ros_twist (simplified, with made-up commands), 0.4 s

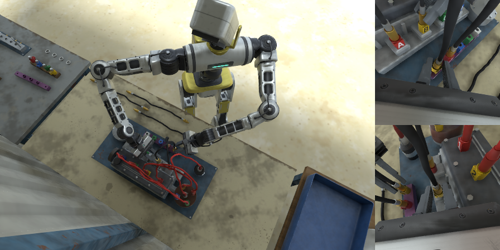R 404 -361 92, 54 53 -66, 70 -72 0, 22. L 364 -255 72, -4 -75 -66, -100 6 0, 22. Base. Camera 695 -262 1176, -38 8 -92, 18 98 1

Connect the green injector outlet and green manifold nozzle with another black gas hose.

right_twist: {linear: {x: -0.068, y: -0.046, z: 0.100}, angular: {x: -0.14, y: 0.14, z: 0.15}}
right_gripper: {position: 0.022}
left_twist: {linear: {x: 0.000, y: 0.101, z: 0.083}, angular: {x: 0.22, y: -0.02, z: 0.04}}
left_gripper: {position: 0.060}
cmd_vel: {linear: {x: 0.000, y: 0.000}, angular: {z: 0.000}}
